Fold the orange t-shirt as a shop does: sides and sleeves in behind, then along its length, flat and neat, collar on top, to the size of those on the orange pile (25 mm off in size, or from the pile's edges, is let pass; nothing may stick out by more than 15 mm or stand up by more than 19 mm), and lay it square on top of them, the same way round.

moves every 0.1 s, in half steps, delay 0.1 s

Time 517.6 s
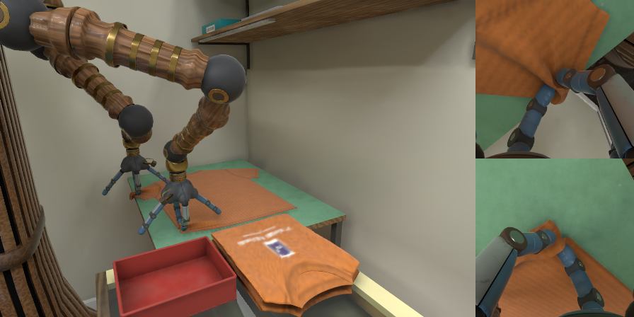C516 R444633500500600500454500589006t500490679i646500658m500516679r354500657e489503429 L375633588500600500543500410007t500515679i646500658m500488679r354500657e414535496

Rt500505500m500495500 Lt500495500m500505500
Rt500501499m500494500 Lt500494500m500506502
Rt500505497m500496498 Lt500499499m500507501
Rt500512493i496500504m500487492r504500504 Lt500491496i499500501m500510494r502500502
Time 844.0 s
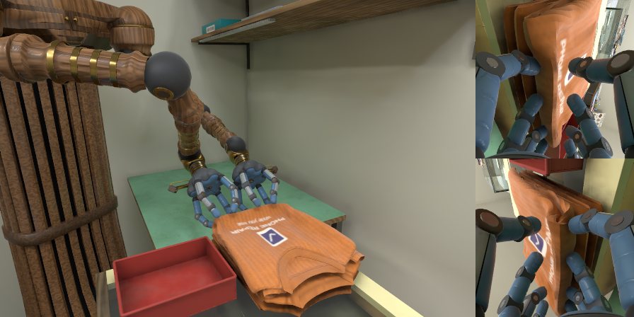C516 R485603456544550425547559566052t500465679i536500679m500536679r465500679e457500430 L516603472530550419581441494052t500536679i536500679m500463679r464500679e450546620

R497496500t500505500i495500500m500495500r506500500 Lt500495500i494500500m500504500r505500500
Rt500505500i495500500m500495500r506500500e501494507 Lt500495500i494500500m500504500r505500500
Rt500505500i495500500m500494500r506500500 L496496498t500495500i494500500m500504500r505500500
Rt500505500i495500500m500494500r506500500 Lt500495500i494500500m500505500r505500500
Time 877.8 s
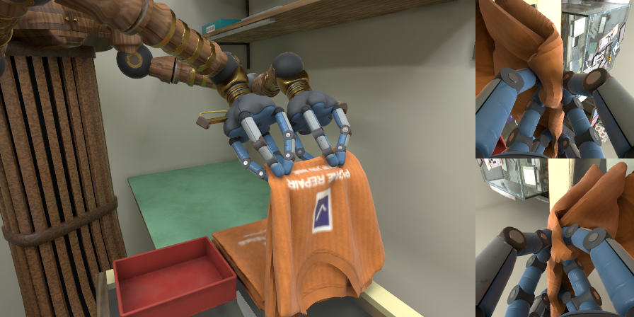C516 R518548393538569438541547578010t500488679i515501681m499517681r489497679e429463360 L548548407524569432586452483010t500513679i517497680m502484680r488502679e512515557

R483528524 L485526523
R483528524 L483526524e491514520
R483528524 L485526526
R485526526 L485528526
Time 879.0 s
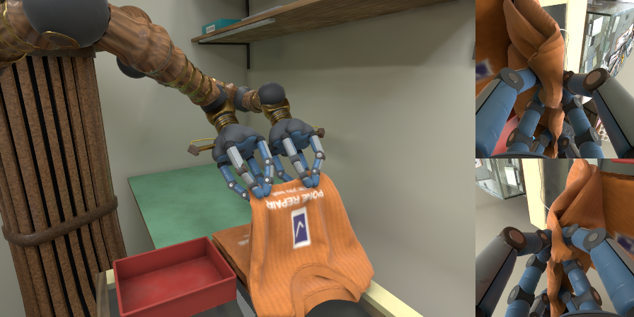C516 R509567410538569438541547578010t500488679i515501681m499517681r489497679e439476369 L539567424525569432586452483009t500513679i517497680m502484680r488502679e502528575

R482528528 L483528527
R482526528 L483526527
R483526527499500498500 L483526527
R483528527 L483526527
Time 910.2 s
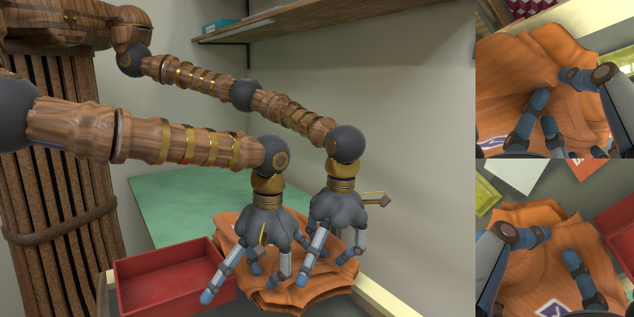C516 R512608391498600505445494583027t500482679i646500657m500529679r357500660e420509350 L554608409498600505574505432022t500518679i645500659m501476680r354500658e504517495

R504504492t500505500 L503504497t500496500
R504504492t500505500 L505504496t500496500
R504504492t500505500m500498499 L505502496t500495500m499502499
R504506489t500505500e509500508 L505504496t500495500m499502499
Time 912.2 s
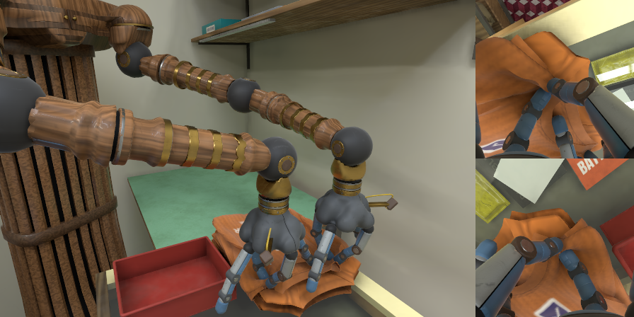C516 R514608388498600505445495584001t500501675i620500675m499523676r376500674e420508351 L556608407498600505574505433000t500499676i626500673m501480676r377500673e503516491

R500484503i496500502 L497482505i499500500r507500504
R498482504497500497500 L498480507497500497500i499500500
R497480505497500497500 L498480507497500497500i496500502
R495478507497500500500 L495480507497500500500e504488505
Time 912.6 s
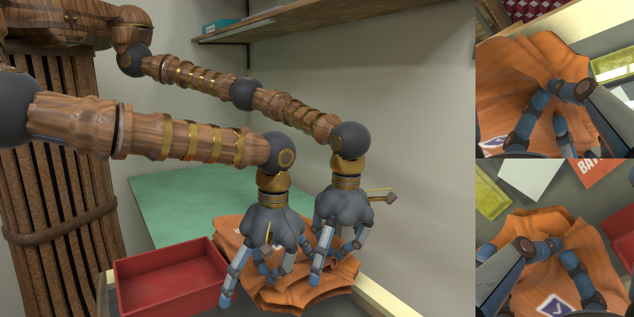C516 R514605388499600503445497584001t500501675i616500677m499522676r375500673e420506350 L556605407499600503574503432000t500500676i623500674m501480676r384500677e505515495

R496480508497500500500 L496480508497500500500i496500502r501500500
R496482508 L496480508497500500500i497500501
R496482508497500500500 L495482509497500500500i497500501
R496482508 L495482509i497500501
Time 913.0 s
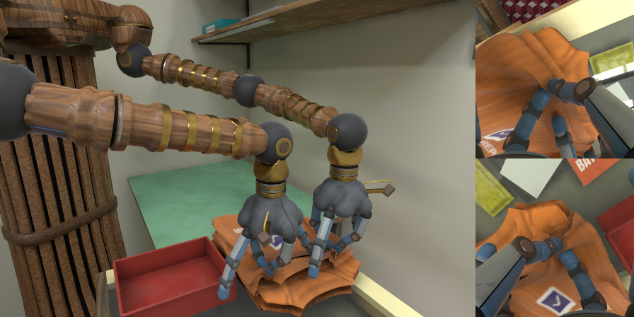C516 R514601389500600501445499584001t500501675i616500677m499522676r374500673e420504349 L556601409500600501574501432000t500500676i618500676m501480676r385500677e508513500

R496484508499500498500e505490503 L495484507497500500500
R497488505499500498500 L497488505i498500501
L497494505
Rt500509494
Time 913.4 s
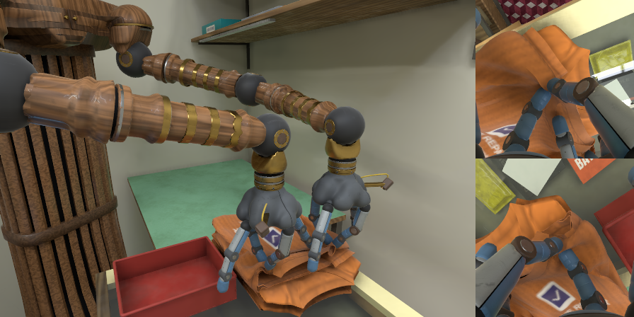C516 R513599390500600500445500584001t500501675i616500677m499522676r374500673e420501349 L555599410500600500574500432000t500500676i616500677m501480676r385500677e509512503

hold
hold
hold
R501498502 L500498500
R504498499 L506498498
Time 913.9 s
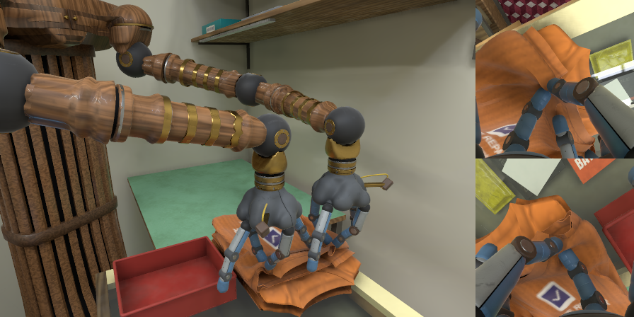C516 R514599390500600500445500584001t500501675i616500677m499522676r374500673e421501349 L555599410500600500574500432000t500500676i615500677m501480676r385500677e509512503

R509498498 L509498498
R512498498 L510498500
R512498498 L511498501
R512498498 L511498501
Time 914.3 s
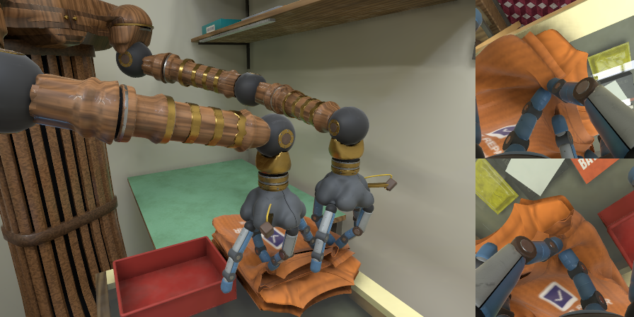C516 R516599390500600501445500584001t500501675i616500677m499522676r374500673e422502351 L558599409500600500574500432000t500500676i615500677m501480676r385500677e508512500

R511498501 L511498501
R513498503 L511496501
R513498503 L513496503
R513500503 L512498505
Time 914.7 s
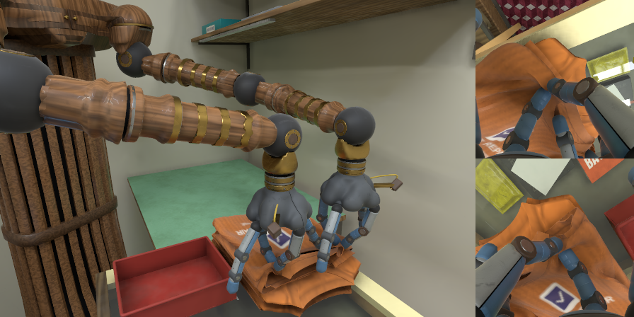C516 R519599390500600501445499584001t500501675i616500677m499522676r374500673e424502353 L561599409500600500574500432000t500500676i615500677m501480676r385500677e507512498

R513500503499500498500 L512500505
R514500504 L512500505
R512500505 L509500505
R512500505 L509500505
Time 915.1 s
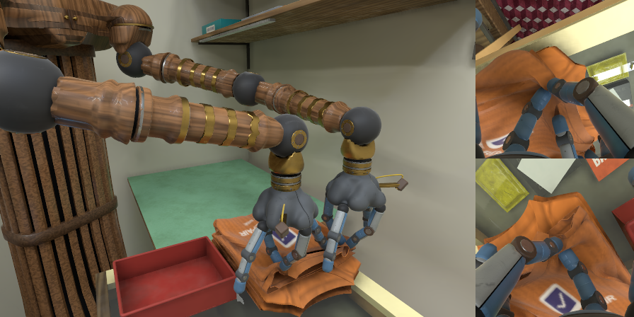C516 R523599390500600500445500584001t500501675i616500677m499522676r374500673e427503356 L564599410500600500574500432000t500500676i615500677m501480676r385500677e506512496

R511502504 L509502505
R508502504 L508502506
R508502506 L506502508
R507500505 L506500508
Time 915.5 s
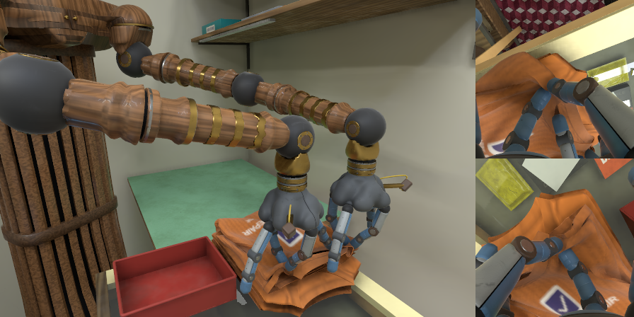C516 R525600391500600500445500584001t500501675i616500677m499522676r374500673e429504358 L567600410500600500574500432000t500500676i615500677m501480676r385500677e506512494

R503500503
hold
hold
hold
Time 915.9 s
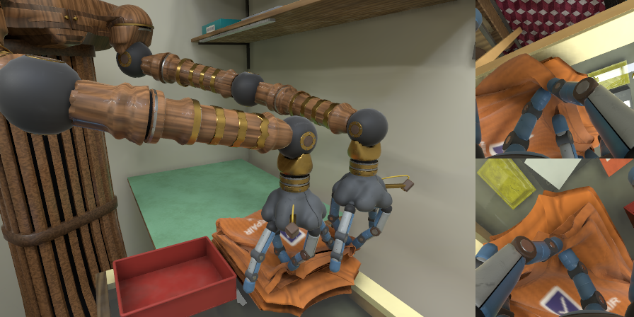C516 R526600391500600500445500584001t500501675i616500677m499522676r374500673e429504359 L568600411500600500574500432000t500500676i615500677m501480676r385500677e506512494

hold
hold
hold
L495496504
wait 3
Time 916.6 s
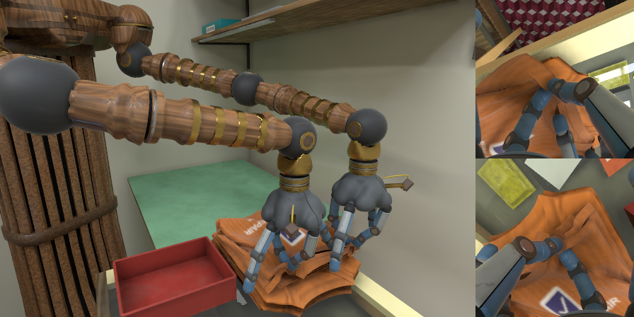C516 R526600391500600500445500584001t500501675i616500677m499522676r374500673e429504359 L568600411500600500574500432000t500500676i615500677m501480676r385500677e506512495

hold
R498500501 L496502501
R498504501501500502500 L496506501502500499500
R497508500e511508514 L496510501503500500500
R497510500503500500500e509506511 L496510501
R497508500503500500500 L493510501503500500500
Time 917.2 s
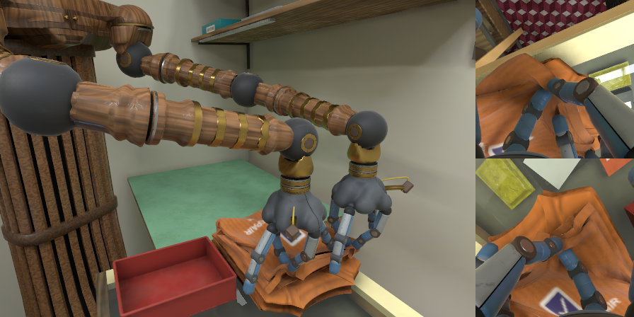C516 R526602391499600501445499584001t500501675i616500677m499522676r374500673e430505359 L568602411500600501574501432000t500500676i615500677m501480676r385500677e504512492

R496508501503500500500 L495510504503500500500
R496510501503500500500 L494512502
R497510500503500500500 L494512502503500500500
R498510501501500502500 L494510502
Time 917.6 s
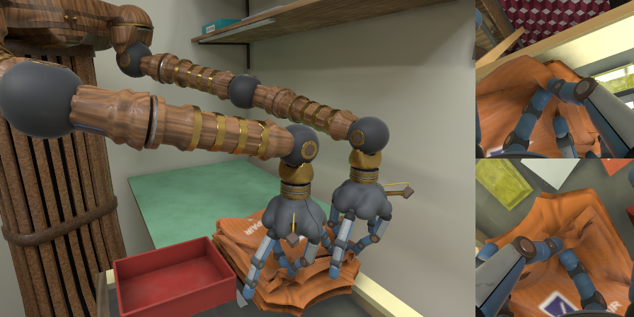C516 R526604391499600503445497584001t500501675i616500677m499522676r374500673e429507360 L567605411499600503574503432000t500500676i615500677m501480676r385500677e502513488

R497508500501500502500 L494508502503500500500
R497508500 L494508502
R496506501 L494506502
hold
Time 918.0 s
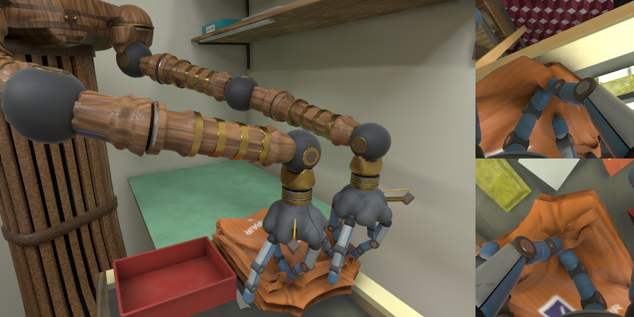C516 R526607391498600504445495584001t500501675i616500677m499522676r374500673e430508360 L567608410498600505574505432000t500500676i615500677m501480676r385500677e500514484

L493498504500500500500
R498498501
L495498504
hold
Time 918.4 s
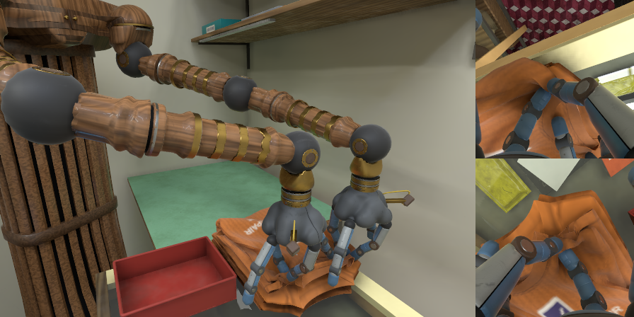C516 R526607391498600504445495584001t500501675i616500677m499522676r374500673e430508360 L567608410498600505574505432000t500500676i615500677m501480676r385500677e499514483

hold
hold
R498498501503500500500r496500497
Rt500500498i508500496m501489495r495500496
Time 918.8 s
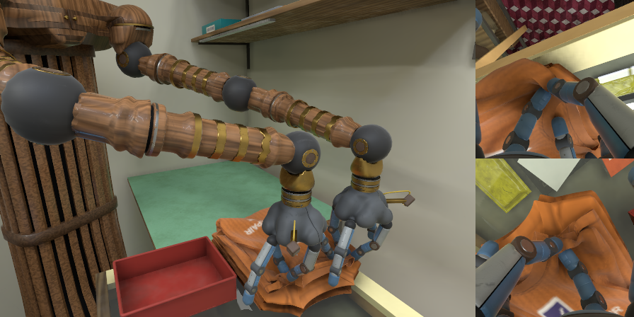C516 R526607391498600505445495584001t500501675i616500677m499522676r374500673e430508360 L568608410498600505574505432000t500500676i615500677m501480676r385500677e499514482

Rt500483503i520500489m501499500r486500490
R498500501t500475503i522500487m501506502r486500490
Rt500479502i516500489m501509503r481500485
Rt500484502i513500490m500508503r489500491
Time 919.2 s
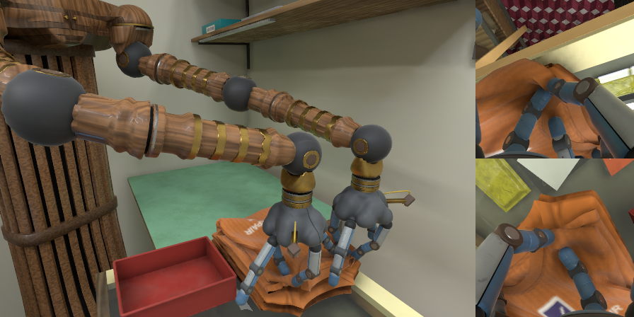C516 R526607391498600506445494584027t500478678i637500665m500525677r361500663e430509360 L568608410498600505574505432000t500500676i615500677m501480676r385500677e499514482

R497500500t500493501i509500493
Rr498500498
R497500500501500502500
hold
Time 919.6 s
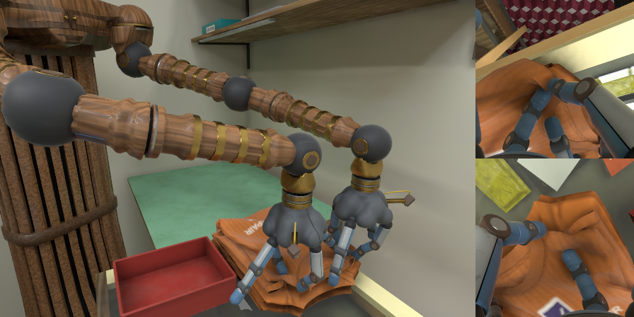C516 R526607391497600506445494584037t500472679i646500658m500528679r356500659e430509361 L568608410498600505574505432000t500500676i615500677m501480676r385500677e499514482

Rr497500497
hold
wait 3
R493484501t500494500m501508501
R489466499499500498500t500489500m501515500
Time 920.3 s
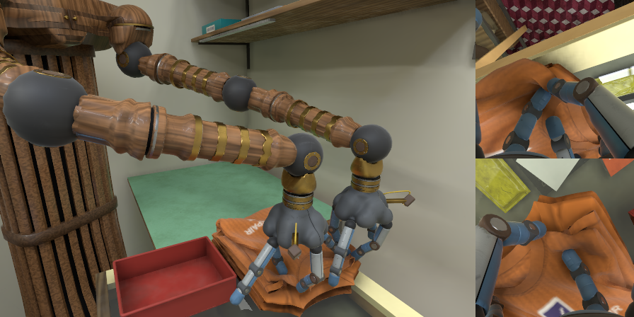C516 R526607391497600506445493583037t500471679i646500658m500528679r356500660e429508360 L568608410498600505574505432000t500500676i615500677m501480676r385500677e499514482

R483458498t500485500m500519500
R477458498497502500500t500483500m500517500e493476485
R470460501496502498500t500483500m500516500e489474480
R462462508497504500500t500483500m500516500e481480477
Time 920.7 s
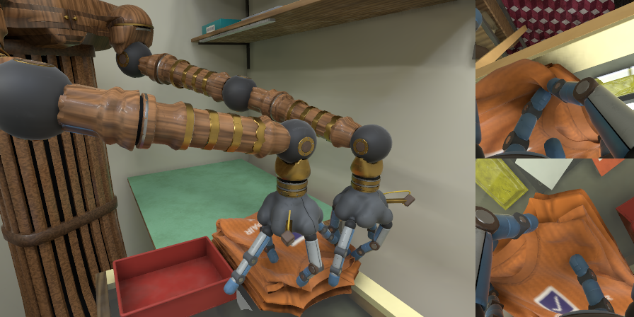C516 R522599390499600504446496584076t500452679i646500658m500549679r356500660e425502354 L568608410498600505574505432000t500500676i615500677m501480676r385500677e499514482

R455462514497506500500t500486500m500514500e481482477
R448462519497506500500e477480475
R447462523497504500500e478476477
R448464525497504500500
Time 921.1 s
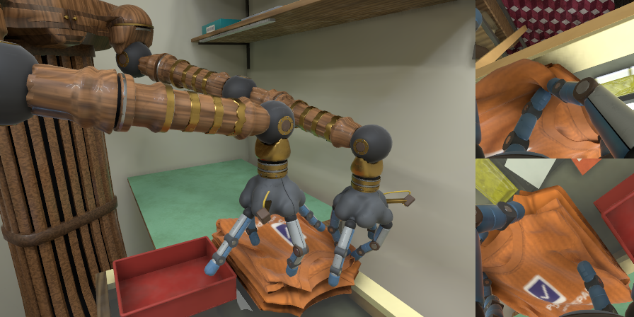C516 R512591393500600501449499586108t500436679i646500658m500564679r356500660e419497347 L568608410498600505574505432000t500500676i615500677m501480676r385500677e499514482

R453462528498506501500
R457460530
R460460530500504503500
R463460530501504502500e496476495
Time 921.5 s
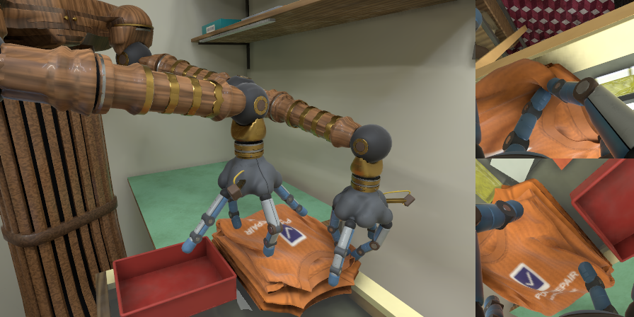C516 R502583399501600500452500588109t500436679i646500658m500564679r356500660e415492343 L568608410498600505574505432000t500500676i615500677m501480676r385500677e499514482

R467460532501504502500e497478497
R467462532501504502500e499484498
R470466533500504500500
R473468530498504501500
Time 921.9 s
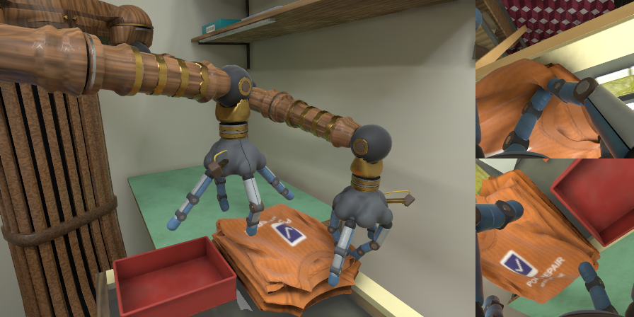C516 R495574405501600500455500590109t500436679i646500658m500564679r356500660e413487342 L568608410498600505574505432000t500500676i615500677m501480676r385500677e499514482

R477470529
R482474528501502502500
R488486517
hold
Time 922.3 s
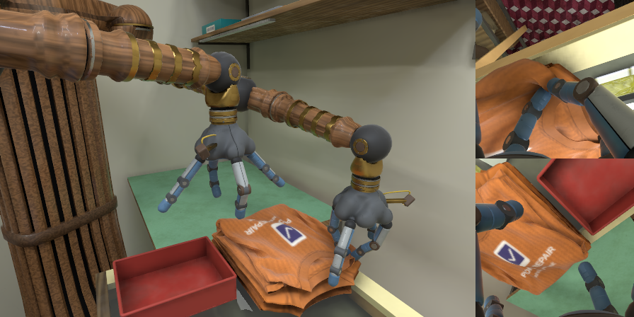C516 R491569411501600500457500590109t500436679i646500658m500564679r356500660e413484342 L568608410498600505574505432000t500500676i615500677m501480676r385500677e499514482

R498498501
hold
hold
L492490506
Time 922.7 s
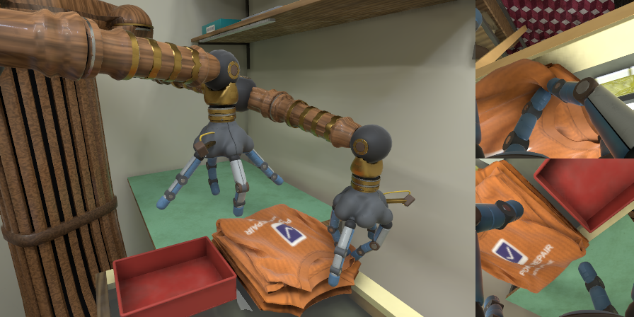C516 R490569411500600500457500590109t500436679i646500658m500564679r356500660e413484342 L568608410498600505574505432000t500500676i615500677m501480676r385500677e499514482

L492484509499502498500
L492482512499504498500
L490482513497504500500
L491484515497504500500
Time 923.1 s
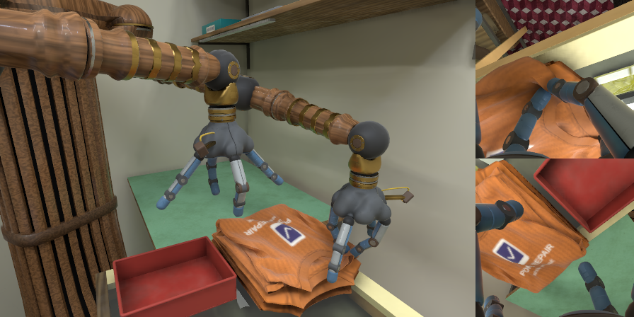C516 R491569411500600500457500590109t500436679i646500658m500564679r356500660e413484342 L567606411499600505572504431000t500500676i615500677m501480676r385500677e503514490

L491488518498504501500
L488494517498506501500e507498512
L487498519500508500500
L487496521500508500500
